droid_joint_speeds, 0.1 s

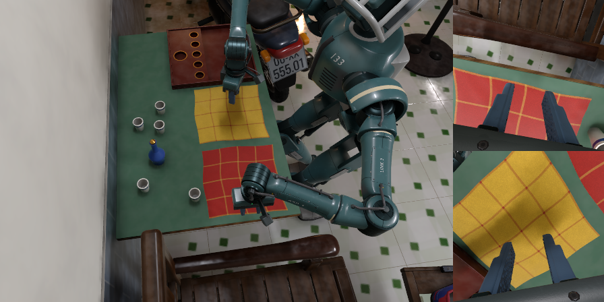R joints 112 12 -102 94 -69 82 -76, 417 10 131, 0 -1 -100, 44 90 0, 36. L joints 81 75 -75 103 89 -97 -63, 424 403 80, 0 1 -100, 100 -1 0, 36. Torso joints 290. Base. Camera 556 776 1067, -8 -51 -86, -99 13 1

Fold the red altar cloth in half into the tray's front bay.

[0.07, -0.29, -0.17, -0.21, 0.14, -0.20, 0.67, 0.68, 0.00, 0.01, 0.00, 0.01, 0.00, 0.00, 0.00, 0.67, -0.002, 0.000, 0.000, 0.00]
